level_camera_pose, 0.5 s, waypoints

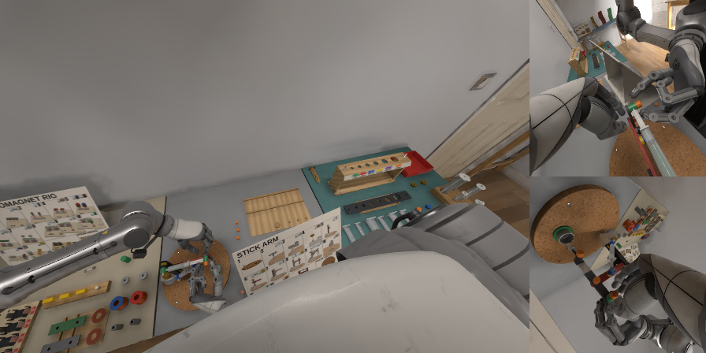R -194 648 127, -25 0 97, -90 38 -23, 27, tips 15 31 134, 26 74 135, 6 73 135, -11 44 67. L -223 644 178, 6 98 -20, -97 1 -25, 11, tips 16 -37 134, 25 -64 136, 7 -64 135, -11 -65 131. Base. Head -24 52. Camera 856, 0 79 61, 100 0 0
R451662282475500597410538477027t500500500i500500500m500500500r500500500 L444661294506598480403501475011t500500500i500500500m500500500r500500500 B500500500 E500500

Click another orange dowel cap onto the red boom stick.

R452662279475500597410538477026t500499501i500498500m501499501r500500504 L444661296506598480403501475011
